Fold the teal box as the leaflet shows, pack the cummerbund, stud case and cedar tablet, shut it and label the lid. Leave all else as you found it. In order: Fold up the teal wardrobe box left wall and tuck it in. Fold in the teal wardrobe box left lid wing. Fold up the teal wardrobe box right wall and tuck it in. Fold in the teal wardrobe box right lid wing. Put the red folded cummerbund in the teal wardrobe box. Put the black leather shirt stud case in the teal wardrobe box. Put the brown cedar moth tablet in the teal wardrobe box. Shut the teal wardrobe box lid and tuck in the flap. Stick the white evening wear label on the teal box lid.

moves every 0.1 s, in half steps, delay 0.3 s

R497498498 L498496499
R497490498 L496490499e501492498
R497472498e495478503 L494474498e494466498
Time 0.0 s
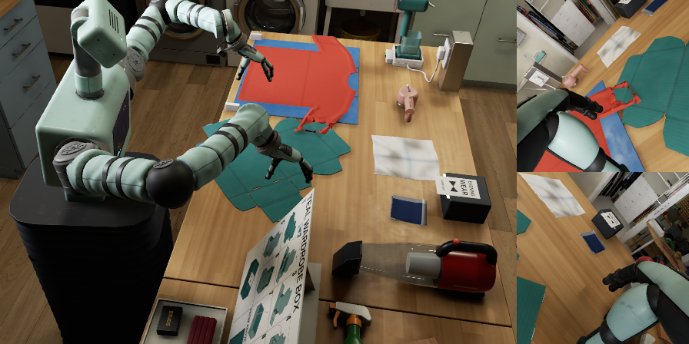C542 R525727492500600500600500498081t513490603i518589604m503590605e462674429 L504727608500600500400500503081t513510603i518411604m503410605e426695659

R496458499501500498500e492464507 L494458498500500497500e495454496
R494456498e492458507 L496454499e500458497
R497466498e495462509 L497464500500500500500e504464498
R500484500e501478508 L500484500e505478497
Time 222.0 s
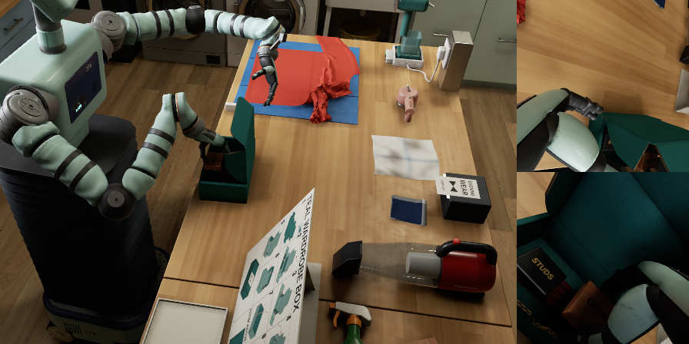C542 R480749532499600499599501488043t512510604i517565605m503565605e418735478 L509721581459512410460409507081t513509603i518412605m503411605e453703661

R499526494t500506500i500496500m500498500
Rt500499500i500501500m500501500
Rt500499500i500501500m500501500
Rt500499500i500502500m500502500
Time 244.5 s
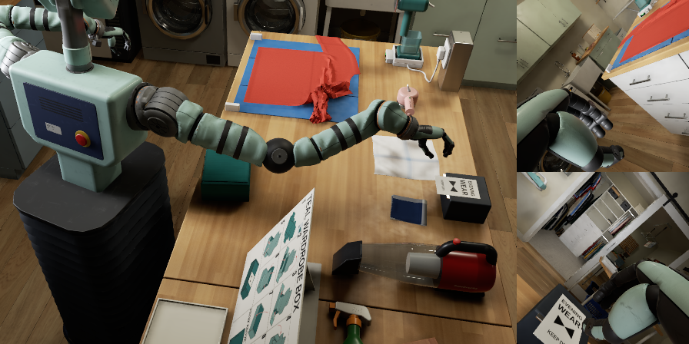C542 R627727517544590494589456487023t513522604i518557605m504557605e519718503 L389732659517597517431524432022t513478604i518443606m503443605e291690629

hold
R497514490497502488500t500498500i500502500m500502500
R498536483495504473500
R498548483496502469500
R498550486496500469500
R497552490496500469500
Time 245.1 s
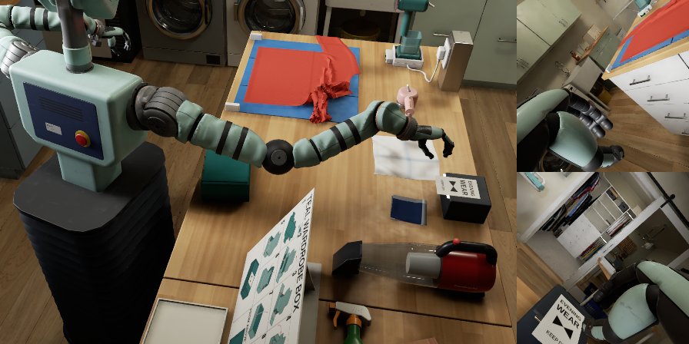C542 R627729516549587492586450487024t512521604i518558605m504558605e516723500 L389732659517597517431524432022t513478604i518443606m503443605e291690629

R497556495495500471500
R497556498494500472500
R497550500496500476500
R496530502498500486500
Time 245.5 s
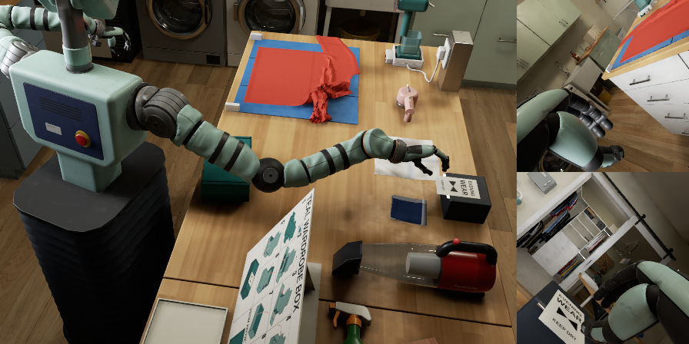C542 R628741513568572489571431488026t512520604i518559605m504559605e510735499 L389732659517597517431524432022t513478604i518443606m503443605e291690629

R497508500
hold
hold
hold
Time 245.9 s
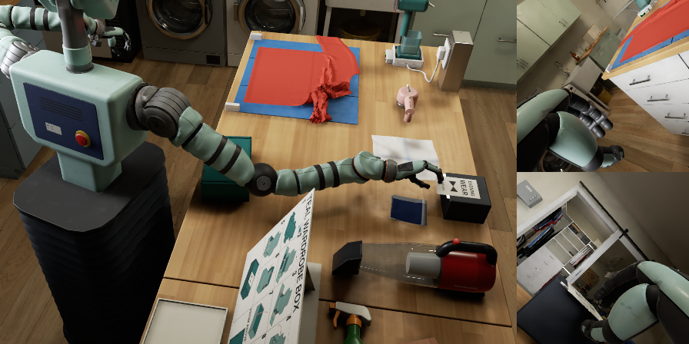C542 R628750513577562488561422490026t512520604i518559605m504559605e508741505 L389732659517597517431524432022t513478604i518443606m503443605e291690629

hold
hold
R498494499
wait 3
R510496497
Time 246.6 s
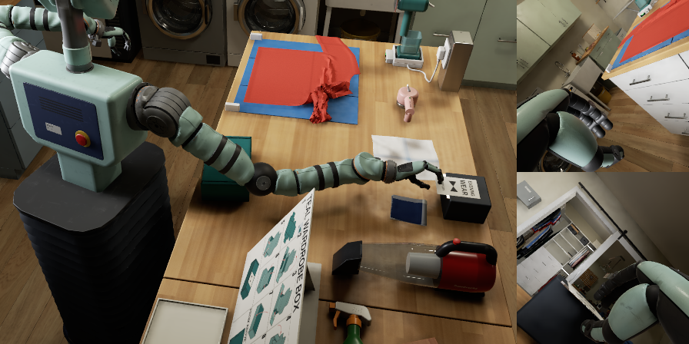C542 R628750513577562488561422490026t512520604i518559605m504559605e508741505 L389732659517597517431524432022t513478604i518443606m503443605e291690629

R522498495t500502500i500497500m500498500
R515500497t500505500i500494500m500495500
hold
Rt500504500i500494500m500495500
Rt500503500i500494500m500495500
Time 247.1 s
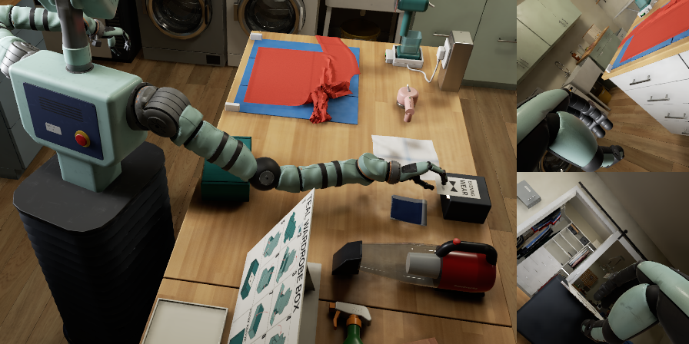C542 R632751513577562488561422490022t513522604i518556606m504557605e511738508 L389732659517597517431524432022t513478604i518443606m503443605e291690629

Rt500503500i500494500m500495500
Rt500503500i500494500m500495500
Rt500504500i500494500m500495500
Rt500504500i500494499m500495500
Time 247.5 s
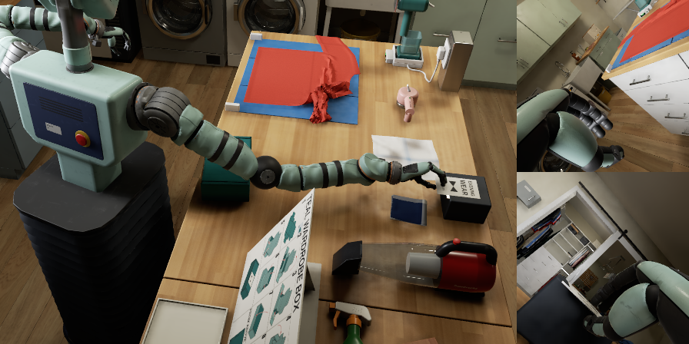C542 R632751513577562488561422490011t513526604i518549606m504550605e511738508 L389732659517597517431524432022t513478604i518443606m503443605e291690629

Rt500504500m500495500
Rt500505500i500498499m500496500
Rt500502499i500498499m500499499
Rt501506498i499496499m500498498
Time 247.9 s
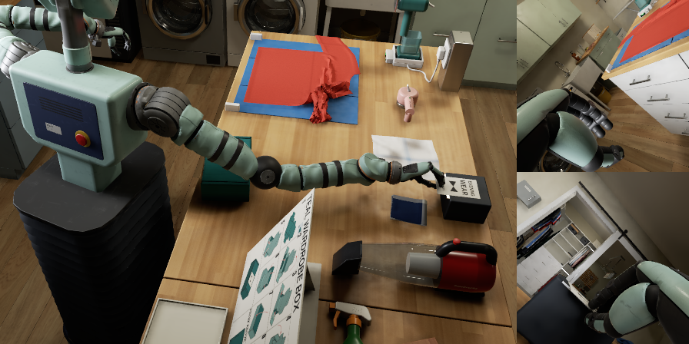C542 R632750513577562488561422490003t513528605i518544606m504545606e511738508 L389732659517597517431524432022t513478604i518443606m503443605e291690629

Rt501508497i499495498m500497498
R498492499500500497500i499495498
R497474498499500492500
R497454498497500485500t501508498i500495499m500497499
R494440501496500476500t500506498i500494498
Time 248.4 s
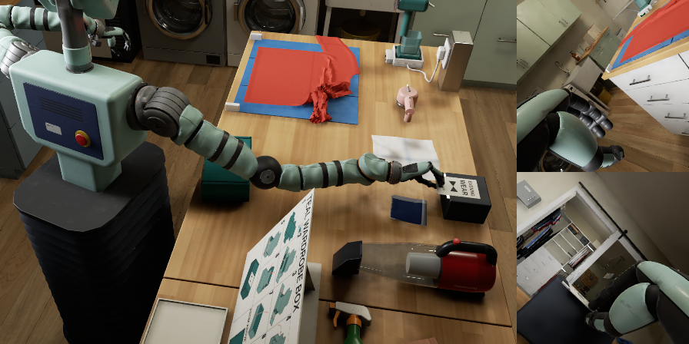C542 R632750513578562488561421490001t513530604i517543605m504545605e511738508 L389732659517597517431524432022t513478604i518443606m503443605e291690629

R490430500495500471500e496504492
R490426500495500468500m500498499e501496486
R491426498495500465500
R493428499496500466500
